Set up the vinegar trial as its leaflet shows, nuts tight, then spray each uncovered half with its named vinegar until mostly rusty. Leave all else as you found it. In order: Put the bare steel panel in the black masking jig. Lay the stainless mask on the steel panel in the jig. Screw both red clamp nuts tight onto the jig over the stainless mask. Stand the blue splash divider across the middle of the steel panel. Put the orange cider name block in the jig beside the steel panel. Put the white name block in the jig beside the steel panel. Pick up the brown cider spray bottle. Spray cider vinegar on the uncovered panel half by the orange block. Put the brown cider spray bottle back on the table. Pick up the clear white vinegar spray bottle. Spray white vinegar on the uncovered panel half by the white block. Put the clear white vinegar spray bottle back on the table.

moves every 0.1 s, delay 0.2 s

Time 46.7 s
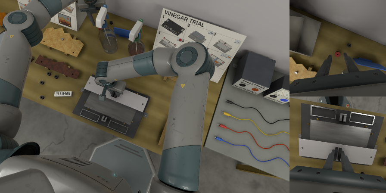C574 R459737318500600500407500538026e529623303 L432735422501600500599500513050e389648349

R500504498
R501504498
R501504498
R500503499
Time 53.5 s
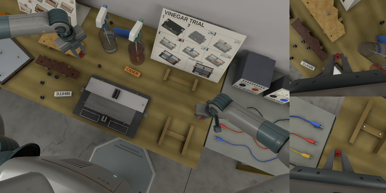C574 R568745289500600500401500513025e610634229 L416722362500600501573500569025e338639333

L516522440499483499500e513516505
L512524457499489499500
L506524474
L503516488499498500500
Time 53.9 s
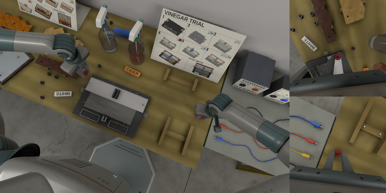C574 R568745289500600500401500513025e610634229 L423727339500600501552499585025e339644333

hold
hold
hold
hold
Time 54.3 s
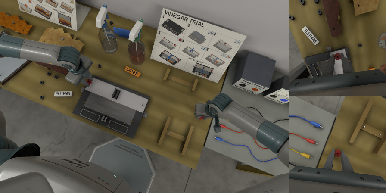C574 R568745289500600500401500513025e610634229 L425734332500600500548500588025e342648334

L499501499
L499503499
L498505499
L499506499
L499506499
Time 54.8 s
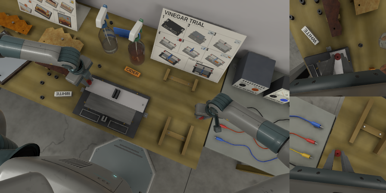C574 R568745289500600500401500513025e610634229 L424735332500600500548500588025e342648334

L500505499
L500505499
R500499499 L500499499
hold
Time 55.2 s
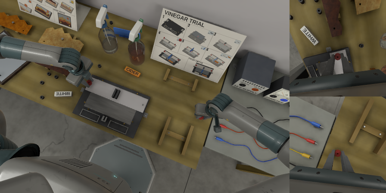C574 R568745289500600500401500513025e610634229 L424736332500600500548500588025e342649334

hold
hold
R499499499
hold
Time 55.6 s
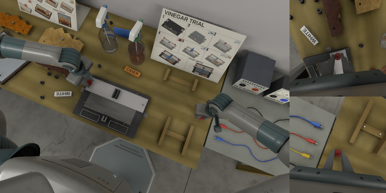C574 R568745289500600500401500513025e610634229 L424736332500600500548500588025e342649334

hold
L500500500
L499500501501500500500
L499500500
L498500499
L499500497
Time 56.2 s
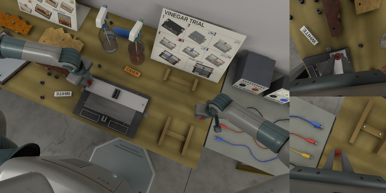C574 R568745289500600500401500513025e610634229 L424736333500600500548500588025e342650334

hold
L500500498
L501500498
L501500499
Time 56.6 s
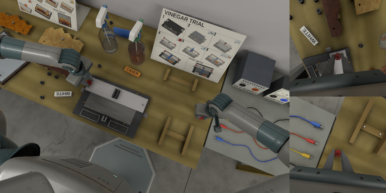C574 R568745289500600500401500513025e610634229 L424736333500600501547499588025e341650334

L500501499
L499503499
L499505499
L499506498
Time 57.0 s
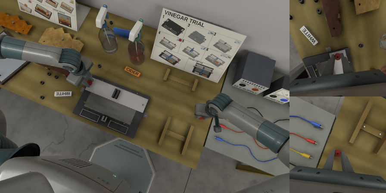C574 R568745289500600500401500513025e610634229 L424736333500600501548499588025e342650334

L499506498
L499506498
L499504498
hold
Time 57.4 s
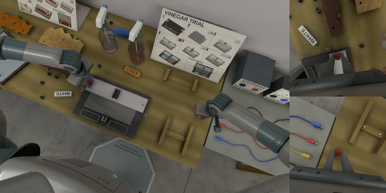C574 R568745289500600500401500513025e610634229 L424739333500600501548499588025e342651334

hold
R498489500
R495477501500499500500
R485462503500494500500
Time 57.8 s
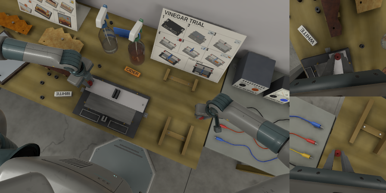C574 R568745289500600500401500513025e610634229 L424739333500600501548499588025e342651333

R472455504500487500500
R456457508500480500500e490478528
R444464510499474500500e485480541
R436473512499470500500e478483553
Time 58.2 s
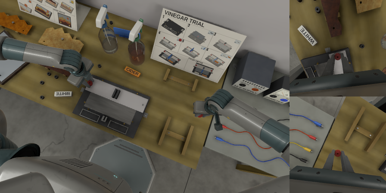C574 R562733290500600500400500504025e610630229 L424739333500600501548499588025e342651333

R433479512499467500500
R431485513500465500500
R430489513500463500500
R429494513500463501500e460496560
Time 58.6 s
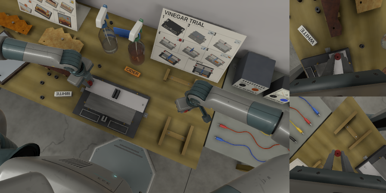C574 R541724295501600499405500468025e604623245 L424739333500600501548499588025e342651334

R430499512500464501500e455499559
R430505512500467501500e451504557
R432511512500470501500e448509554
R439519511500475501500e449518547
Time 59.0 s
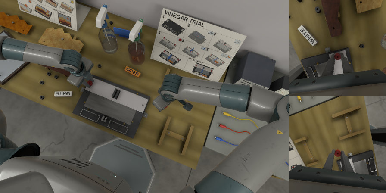C574 R517722300501600499428500431025e590621266 L424739333500600501548499588025e342651334

R449525509501481500500
R466528505501488500500
R481524503
R493516501
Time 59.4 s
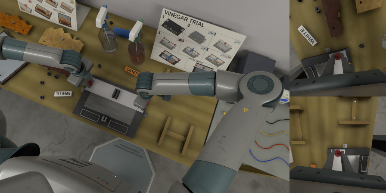C574 R497729304501600499450500413025e572626283 L424739333500600501548499588025e342651334

hold
hold
hold
hold
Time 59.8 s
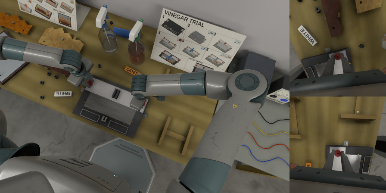C574 R493735304501600500453500412025e568632287 L424739333500600501548499588025e342651334

hold
R501499498
hold
R501499498
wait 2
R501500499
R501502499
R501504498
